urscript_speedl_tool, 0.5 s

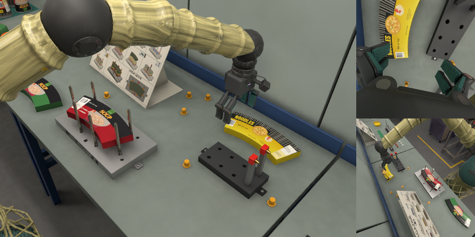R 185 652 788, -1 100 0, -73 -1 -69, 112. Base. Camera 784, 0 65 76, 100 -1 0

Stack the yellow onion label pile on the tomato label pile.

speedl(in_tool([0.146, -0.144, 0.039, 0.00, -0.01, 0.00]), a=5)
rq_move(0)
set_base([0.000, 0.000, 0.000])
